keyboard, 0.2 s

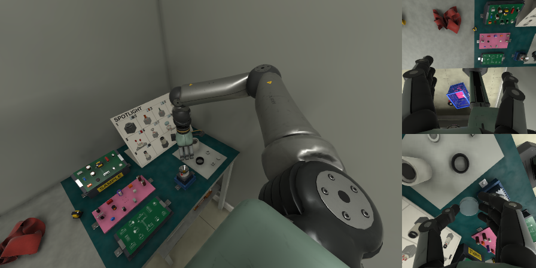R -77 564 503, 0 100 -2, 25 -2 -97, 35, tips 0 -27 145, 23 26 146, 0 26 147, -23 24 146. L -481 176 158, 0 100 0, 72 0 69, 126, tips 0 76 145, 23 -74 147, 0 -74 147, -23 -74 147. Base. Head -44 41. Camera 679, 0 65 76, 100 0 0

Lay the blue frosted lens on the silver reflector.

R> a1 r26 s39 x15
